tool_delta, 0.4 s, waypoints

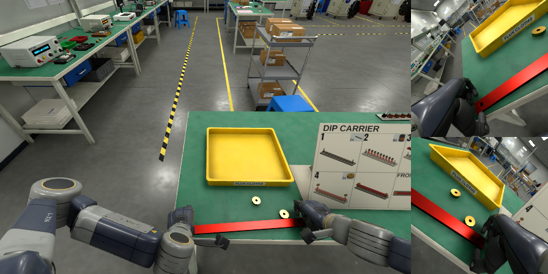R 312 610 236, 0 100 1, -6 -1 100, 23, tips 16 20 106, 16 74 108, 6 43 74, -10 41 66, -22 39 59. L -54 610 216, 0 100 3, 6 3 -100, 24, tips 16 -20 107, 17 -74 107, 6 -44 75, -10 -40 66, -22 -39 60. Base. Head 0 43. Camera 613, 0 68 73, 100 0 0

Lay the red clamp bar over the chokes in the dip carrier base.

R500500504500500500501t500500500i500501500m500500499r500500499l500500500 L500500506500500500501t500500500i500500500m500500500r500500499l500500500 B500500500 E501500
